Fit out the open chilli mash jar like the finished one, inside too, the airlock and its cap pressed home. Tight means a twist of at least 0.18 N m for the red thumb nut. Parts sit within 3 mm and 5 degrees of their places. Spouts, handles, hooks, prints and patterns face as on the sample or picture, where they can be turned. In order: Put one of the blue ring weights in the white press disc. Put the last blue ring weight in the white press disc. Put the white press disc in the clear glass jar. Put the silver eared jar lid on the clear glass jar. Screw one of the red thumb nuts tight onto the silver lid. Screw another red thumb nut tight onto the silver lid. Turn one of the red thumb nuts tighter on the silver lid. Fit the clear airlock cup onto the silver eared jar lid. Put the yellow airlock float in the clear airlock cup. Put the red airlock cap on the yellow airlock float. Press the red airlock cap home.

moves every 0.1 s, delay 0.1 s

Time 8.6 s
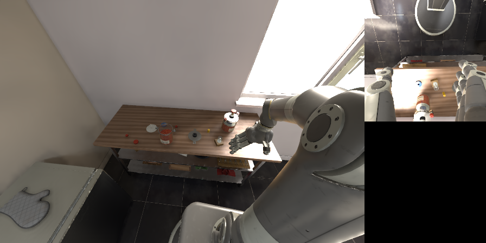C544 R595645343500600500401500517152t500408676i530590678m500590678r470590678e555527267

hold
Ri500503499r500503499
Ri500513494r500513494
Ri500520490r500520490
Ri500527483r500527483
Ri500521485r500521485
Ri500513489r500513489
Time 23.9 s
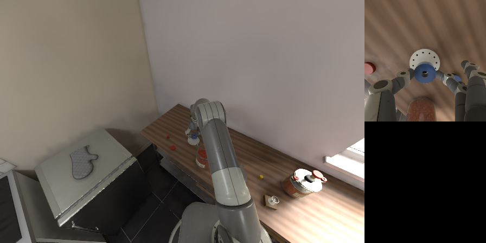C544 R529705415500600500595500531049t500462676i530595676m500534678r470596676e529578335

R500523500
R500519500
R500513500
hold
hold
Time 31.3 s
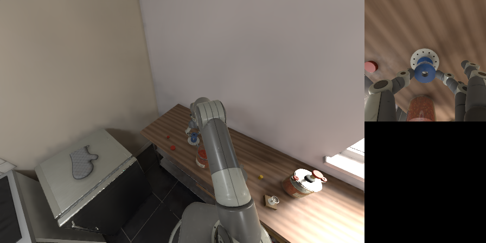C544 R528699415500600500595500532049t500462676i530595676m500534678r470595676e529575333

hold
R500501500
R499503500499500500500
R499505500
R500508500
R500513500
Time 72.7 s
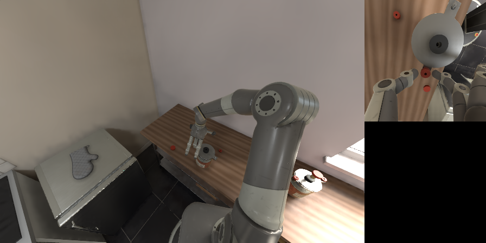C544 R530676377500600500475500403032t500471675i530622659m500527678r470624657e565546308

R500500500500486500500
hold
hold
R500500499500504500500t500504501i500502498m500495500
R501500499500508501500
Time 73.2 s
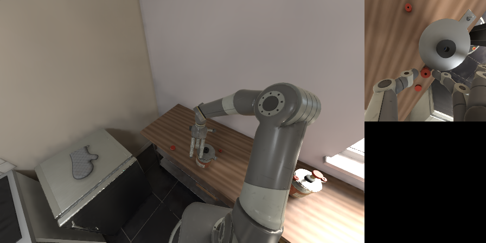C544 R530676377500600500480500402031t500472676i530622659m500526678r470624657e566546308

R500500500500513501500t500504500m500495500
R500500500500519500500t500506500i500503497m500495500
R500500500500531500500t500502499m500497499
R500500500500543500500t500503499i500500499m500494498r500496503
R500500500499549500500i500497502r500493506
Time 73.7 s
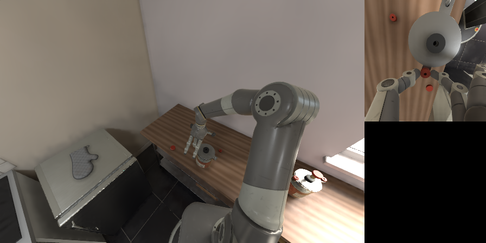C544 R530676377500600500428500431022t500476676i530618662m500521678r470622659e562545307

R500499500500551500500t500504499i500497503m500494498r500493506
R500500500500552500500i500499501r500492506
R500500500500553500500i500500499r500493505
R500499500500552500500t500504499i500499501r500494504
R500499500500552500500i500498501r500494504
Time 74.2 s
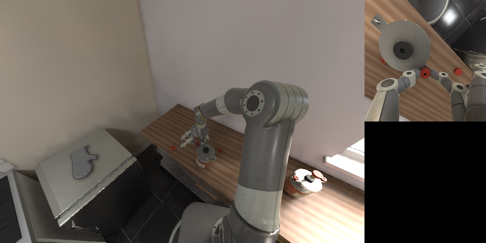C544 R530676377500600500401500515021t500476676i530615665m500521678r470612667e553543306

R500500500500552500500i500496503r500494504
R500500500499552500500i500499501r500495503
R499499500499552500500
R499500500500554500500
R500500499500555500500
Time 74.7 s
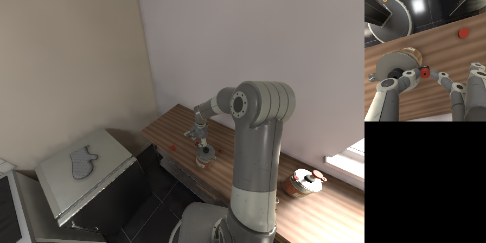C544 R530677377500600500462500593021t500476676i530613667m500520678r470606671e545542305

R500499499500555500500
R499500500500554500500
R499500500500554500500
R499500500500555500500
R499500500500555499500
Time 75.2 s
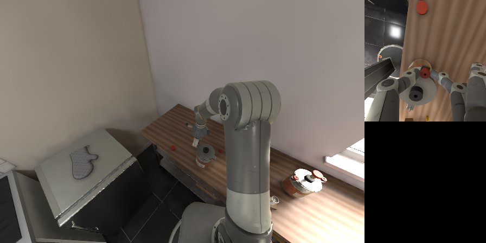C544 R530677377499600500563501578021t500476676i530613667m500521678r470606671e537542304

R499500500500554499500
R499500500500554500500
R500500500500555500500
R500500500500555500500
R500500500500555500500
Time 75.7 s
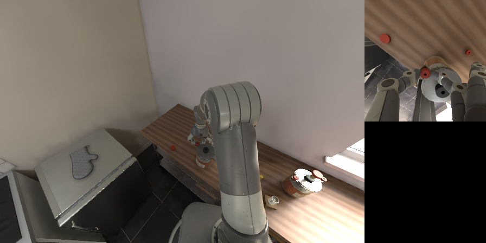C544 R530677377500600500598500482021t500477676i530613667m500521678r470606671e528543302

R500500500500555500500
R500500500500554500500
R499500500500555500500
R500500500500556499500
R500500500500551499500
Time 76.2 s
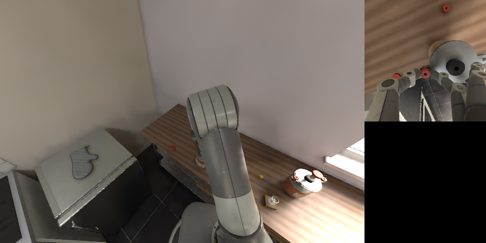C544 R530677377500600500531500405021t500477676i530613667m500521678r470606671e517545301

R500500500500541500500
R500500500500526500500
R500500500500510500500
R500500500500502500500
hold
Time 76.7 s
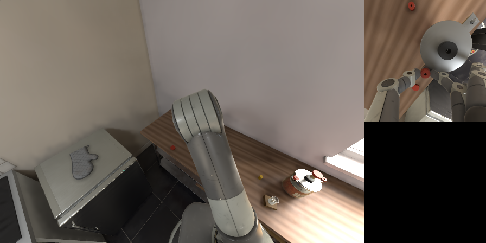C544 R530677377500600500488500401021t500477676i530613667m500521678r470606671e512547301

hold
R500500500500497500500t500502499m500497499
R500500500500492500500t500499500i500501500m500499500
R500499500500480500500t500498500m500502500
R500499500500467500500t500497500m500503500
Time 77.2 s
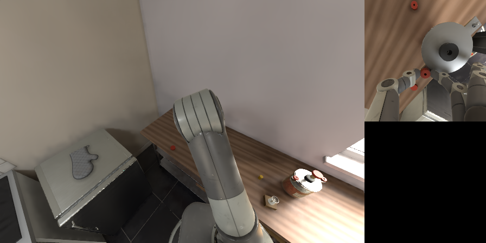C544 R530677377500600500511500401024t500475676i530613667m500523678r470606671e514546301

R501499500500456500500t500496500i500499501m500504500
R500500500500448500500t500496500i500500501m500504500
R500500500500445500500i500504497r500507496
R500499500500445500500t500498500i500507494r500513491
R500499500500445501500i500509492r500514490
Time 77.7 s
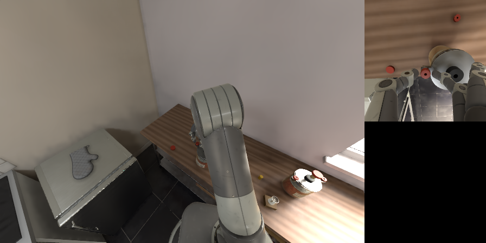C544 R530676377500600500585500448032t500471676i530615666m500527678r470612667e524543302

R500500500500445501500i500509492r500511491
R501500500500445500500i500509492r500507494
R500500500500445500500i500507494
R500500500500445500500i500506494r500502498
R500500500500445500500i500503497
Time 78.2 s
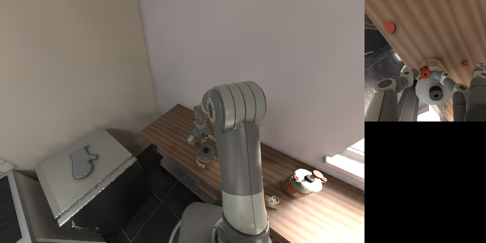C544 R530677377500600500580500560033t500471676i530620661m500527678r470624657e534542303

R500500499500445501500i500505496r500501499
R500499499500445501500i500503497
R501500500500446500500
R500500500500448500500i500505496
R500500500500448500500i500503497
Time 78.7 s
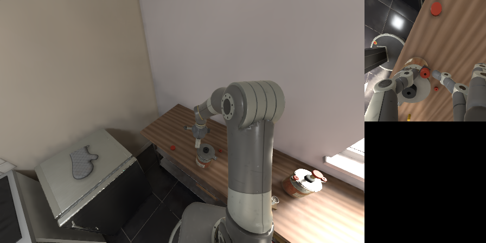C544 R530676377500600500488500599033t500471676i530620661m500527678r470624657e542541304

R500500500500448500500
R500500500500447500500i500505496
R500500500500447500500
R501500500500448500500
R501500500500448500500i500505496
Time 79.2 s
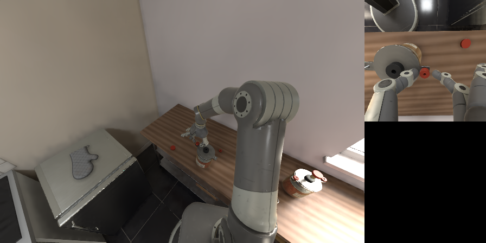C544 R530676377500600500409500541033t500471676i530623659m500527678r470624657e550542305

R500500500500448500500
R500500500500448500500i500501498
R500500500500448500500
R500500500500447500500
R500500500500448500500i500501500
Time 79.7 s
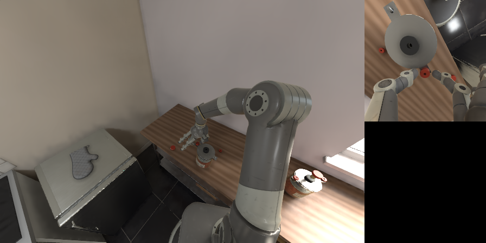C544 R530676377500600500418500443033t500471676i530624657m500527678r470624657e559544306

R500500500500448500500i500500501
R500500500500451500500i500500501
R500500500500461500500
R500500500500473500500
R500500500500487500500i500501499
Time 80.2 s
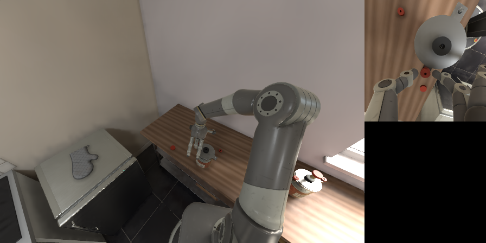C544 R530676377500600500475500403033t500471676i530623658m500527678r470624657e565546308

Ri500502498
hold
hold
R500500500500503500500t500505500i500502498m500495500
R500500500500506500500
R500500500500511500500t500505500m500495500
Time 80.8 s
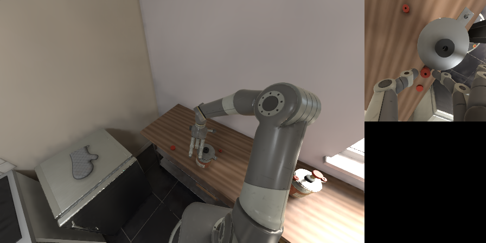C544 R530676377500600500474500404027t500474676i530622659m500524678r470624657e565546308

R500500499500518500500t500505500m500495500
R500500499500530500500t500501499i500502498m500497499
R500500500500542500500t500503499i500499501m500494498r500496504
R500500500500549500500i500496503m500495498r500493506
R500499500500551500500t500505499i500495504m500494498r500493506
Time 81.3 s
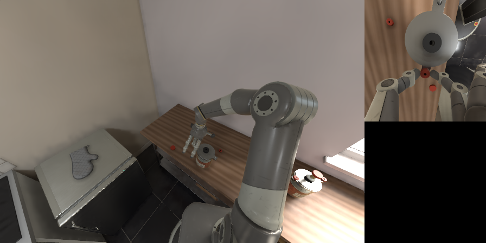C544 R530677377500600500420500440022t500476676i530620661m500521678r470621660e560544307

R500499500500552500500i500495504r500492506
R500500500500552500500i500494505r500492506
R500499500500552500500r500492506
R500499500500552500500i500498502r500493505
R500500500500552500500
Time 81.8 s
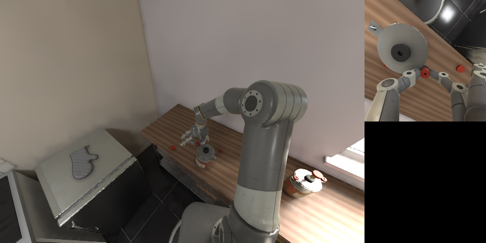C544 R530676377500600500403500526021t500476676i530613667m500521678r470611668e552542305

R500500500500553500500
R500500499500553500500
R500500499500553500500
R500500500500554500500
R499500500500555500500
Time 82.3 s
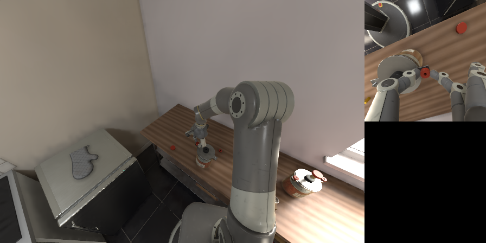C544 R530677377500600500473500596021t500477676i530611668m500521678r470608670e544542304

R499500500500555500500
R500500500500554500500
R500500500500554500500
R499500500500555500500
R499500500500555500500
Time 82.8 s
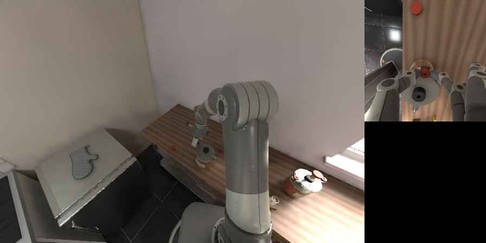C544 R530677377500600500579501562021t500477676i530611668m500521678r470608670e535542303

R500500500500555500500
R500500500500554500500
R500500500500554499500
R500500500500555499500
R500500500500555500500
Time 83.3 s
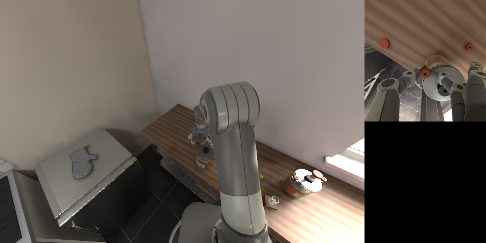C544 R530677377500600500596500471021t500477676i530611668m500521678r470608670e526543302

R500500500500554500500
R500500500500555500500
R500500500500557500500
R500500500500551499500
R500500500500539499500
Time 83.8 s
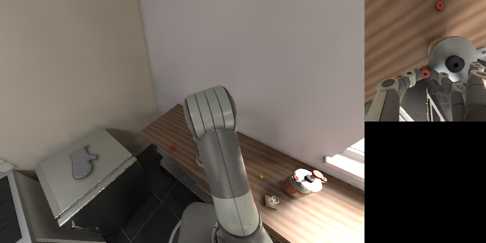C544 R530677377499600500520500402021t500477676i530611668m500521678r470608670e515546301

R500500500500525500500
R500500500500511500500
hold
hold
R500500500500497500500t500503499m500496499
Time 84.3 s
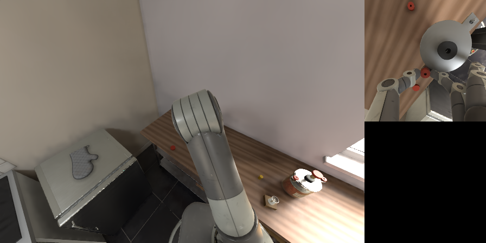C544 R530677377500600500488500401021t500477676i530611668m500521678r470608670e512547301

R500499500500492500500t500501500i500501500m500499500
R500499500500480500500t500499500m500501500
R500499500500467500500t500498500m500502500
R501499500500455500500t500496500i500500501m500503500
R501500500500447500500t500495500m500504500
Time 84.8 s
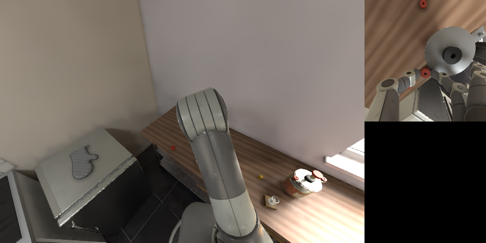C544 R530676377500600500537500407026t500475676i530612667m500524678r470608670e518545301

R500500500500445500500i500506496r500508494
R500499500500444501500r500512491
R500500499500444501500i500506496r500513490
R500500500500444500500i500505496r500510493
R500500500500444500500i500506495r500506495
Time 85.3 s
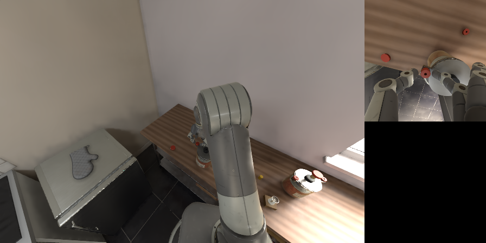C544 R530677377500600500600500490033t500471676i530616664m500527678r470622660e528542302

R500500500500445500500i500508493
R501499500500446500500r500501499
R500499500500447500500r500504496
R500500500500447501500
R500500499500447501500
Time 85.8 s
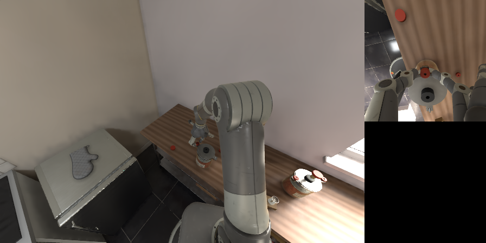C544 R530676377500600500557500582033t500471676i530624657m500527678r470622659e537541303

R501500500500447500500
R500500500500447500500
R500500500500447500500
R500500500500447500500
R500500499500454500500
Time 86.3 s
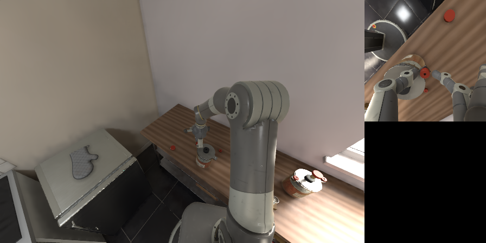C544 R530676377500600500458500591033t500471676i530624657m500527678r470622659e546542304

R500500500500464500500
R500500500500478500500
R501500500500492500500
hold
hold
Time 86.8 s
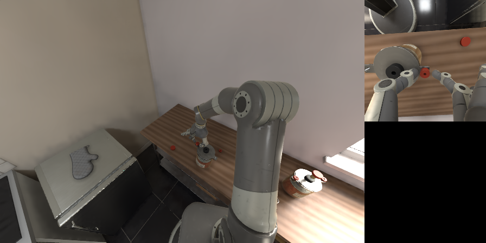C544 R530676377500600500428500570033t500471676i530624657m500527678r470622659e549542305

R500500500t500502500m500498500r500503497
R500500500500503500500t500506500m500494500
R501500499500507500500
R501500499500512500500t500506500m500494500r500503497
R500500500500518500500t500502499m500497499
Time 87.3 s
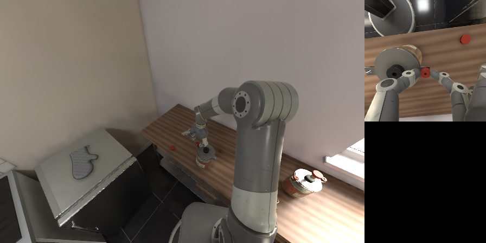C544 R530676377500600500439500579023t500476676i530624657m500522679r470621660e548542305

R500500500499531500500t500503498i500495504m500493497r500501499
R500500500499543500500i500493506r500498502
R500500500500550500500t500504499i500492506m500493498r500496503
R500500499500553500500i500492506r500496503
R501500499500554500500i500492506
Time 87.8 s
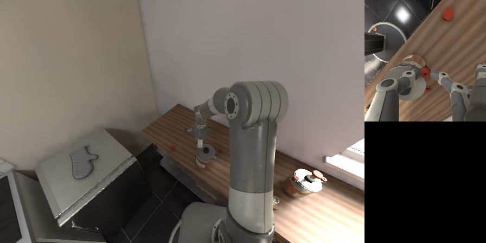C544 R530677377499600500524501597021t500477676i530615665m500521678r470616664e541542304

R500500500500554499500i500492505r500495503
R500500500500547499500i500493504r500495504
R500500500500536500500i500495503r500494504
R501500500500521500500
Rr500499500
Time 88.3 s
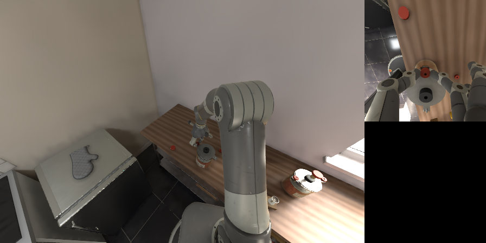C544 R531677377500600500579500562021t500477676i530606670m500521678r470609669e535542303

Ri500499501r500499500
Rr500497501
Rm500495499r500497502
Rt500501500m500498500r500501500
R500499500t500499500m500501500r500503499
R500498500t500498500i500500499m500502500r500502499
R500498500t500497500m500503500
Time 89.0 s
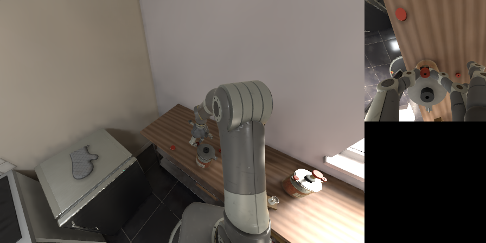C544 R531676377500600500579500562024t500475676i530605671m500522678r470609669e535542303

R500493500t500496500m500504500
R500487500t500490500i500509495m500510500r500506495
R504485500500497500500t500487500i500511494m500513500r500511492
R509487501500492500500i500512492r500512491
R516491503500485500500i500510492r500509493
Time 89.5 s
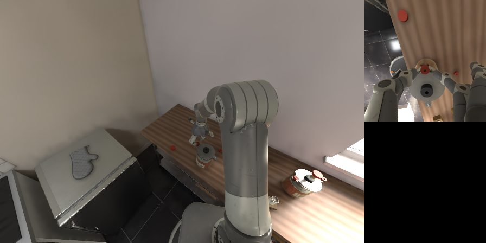C544 R532670377500600500575500566048t500463676i530616664m500535679r470619662e537539300

R523494505500478500500i500508493r500505495
R531497506500470500500r500503497
R537499507500464500500r500502498
R540505507500462500500
R540512507500461500500i500501499
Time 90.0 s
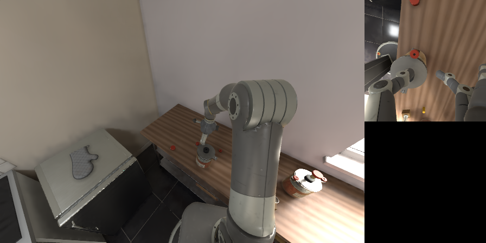C544 R548669380500600500532500595053t500460676i530624657m500537679r470624657e547540302

R538522507500463500500
R536530507500465500500
R534539507500467500500
R531545506500469500500
R529546505501472500500
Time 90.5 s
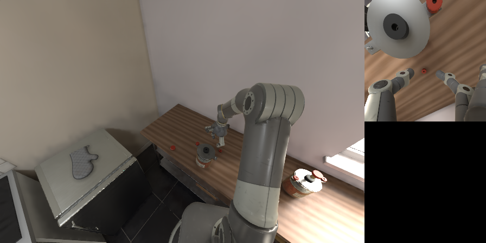C544 R569688384500600499459501591053t500460676i530625657m500537679r470624657e562550314

R527544504501474500500
R523538504501477500500
R518531504501482500500
R512522502501488499500
R505515500501494499500
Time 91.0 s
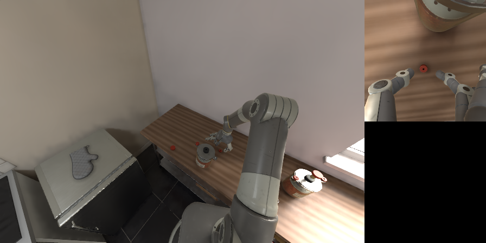C544 R581707386499600499428500569053t500460676i530625657m500537679r470624657e574563323

R501508500
R501503500500500500500
hold
hold
hold
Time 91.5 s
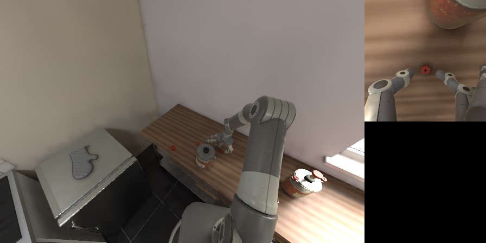C544 R582710387500600500426500567053t500460676i530625657m500537679r470624657e575565324

hold
hold
R500506501t500507500m500492500
R499512501t500513500m500487500
R499512501t500513500m500487500
R500509500t500513500m500487500
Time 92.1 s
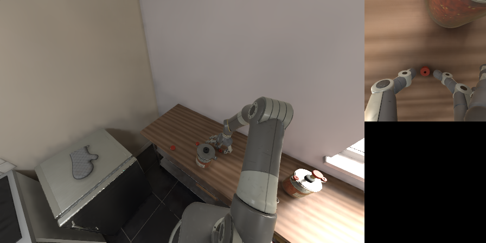C544 R581714387500600500426500567029t500472676i530625657m500525679r470624657e575567325

Rt500506500m500494500
R500501500t500506499m500494499
Rt500503499i500499501m500495498
Rt500507497i500495505m500488495r500496504
Rt500510496i500493506m500483493r500493506
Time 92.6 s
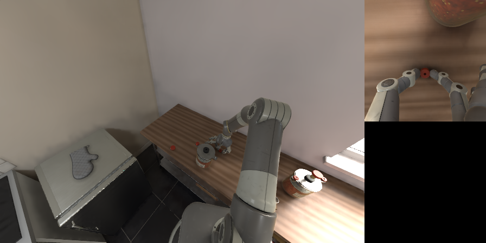C544 R581715387500600500426500567021t500476676i530622659m500520678r470623659e575568326

Rt500511496i500493506m500483493r500492506
R500499500i500492506m500483494r500492506
R500494500i500492506r500492506
R500486499500499500500i500492506r500492505
R498475497500497500500i500492505r500492505
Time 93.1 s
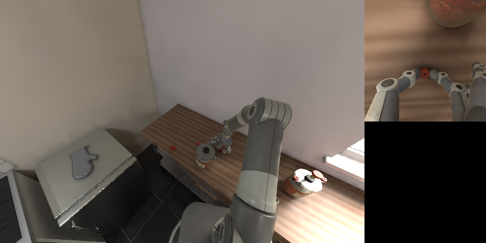C544 R581710387500600500425500566020t500476676i530610668m500520678r470609669e575566325

R497464495500494500500i500492505r500492505
R496454493500492500500r500492505
R495448491500490500500i500494503r500492505
R493445490499488500500
R493446489499487500500i500496502r500496502
